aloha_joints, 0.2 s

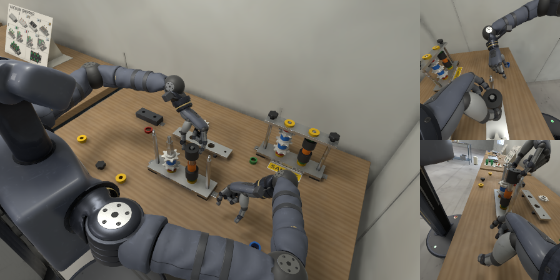R joints 83 67 -98 93 133 -78 -56, 401 -283 79, -47 7 -88, 14 99 1, 46, tips 15 5 124, 15 88 125, 6 44 74, -10 40 66, -21 40 59. L joints 89 24 -86 93 115 -56 5, 453 -78 191, -45 -18 -87, -40 91 2, 27, tips 15 -18 125, 15 -75 125, 7 -45 63, -10 -43 56, -22 -42 51. Torso joints 642. Camera -29 -520 849, 58 44 -69, 64 -77 4
[1.547, 0.414, -1.501, 1.615, 2.007, -0.974, 0.094, 0.29, 0.015, -0.018, 0.125, 0.015, -0.075, 0.125, 0.007, -0.045, 0.063, -0.010, -0.043, 0.056, -0.022, -0.042, 0.051, 1.444, 1.170, -1.710, 1.631, 2.325, -1.359, -0.985, 0.48, 0.015, 0.005, 0.124, 0.015, 0.088, 0.125, 0.006, 0.044, 0.074, -0.010, 0.040, 0.066, -0.021, 0.040, 0.059, 0.642]

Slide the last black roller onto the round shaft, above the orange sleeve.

[1.512, 0.419, -1.534, 1.620, 1.987, -0.932, 0.068, 0.12, 0.016, -0.028, 0.123, 0.016, -0.066, 0.124, 0.007, -0.044, 0.063, -0.010, -0.043, 0.056, -0.021, -0.041, 0.051, 1.447, 1.169, -1.719, 1.630, 2.327, -1.354, -0.989, 0.48, 0.015, 0.004, 0.124, 0.015, 0.089, 0.125, 0.006, 0.043, 0.074, -0.010, 0.040, 0.065, -0.021, 0.040, 0.059, 0.645]
